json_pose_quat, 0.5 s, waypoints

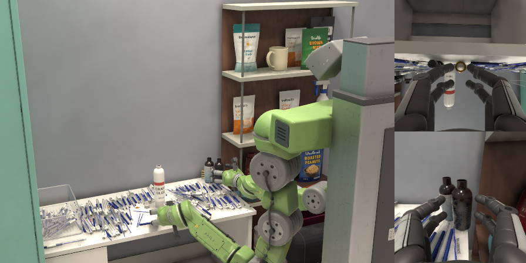R 815 17 61, 99 7 -8, 7 -100 0, 55, tips 18 -36 147, 18 36 146, -18 36 146, -18 -36 146. L 570 370 33, 91 0 -42, 0 100 0, 23, tips 18 20 147, 18 -19 146, -18 -19 146, -18 19 146. Camera -1031 901 867, 88 -37 -29, -39 -92 -1
{"right": {"position": [0.815, 0.017, 0.061], "rotation": [0.024, -0.736, -0.029, -0.676], "gripper": 0.055, "thumb": [0.018, -0.036, 0.147], "index": [0.018, 0.036, 0.146], "middle": [-0.018, 0.036, 0.146], "ring": [-0.018, -0.036, 0.146]}, "left": {"position": [0.570, 0.370, 0.033], "rotation": [0.538, -0.001, 0.843, 0.000], "gripper": 0.023, "thumb": [0.018, 0.020, 0.147], "index": [0.018, -0.019, 0.146], "middle": [-0.018, -0.019, 0.146], "ring": [-0.018, 0.019, 0.146]}}

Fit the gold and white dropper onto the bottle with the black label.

{"right": {"position": [0.824, 0.013, 0.060], "rotation": [0.027, -0.736, -0.032, -0.675], "index": [0.018, 0.036, 0.147], "middle": [-0.018, 0.036, 0.147], "ring": [-0.018, -0.036, 0.147]}, "left": {"position": [0.570, 0.369, 0.031], "index": [0.018, -0.020, 0.147], "middle": [-0.018, -0.020, 0.147], "ring": [-0.018, 0.020, 0.147]}}
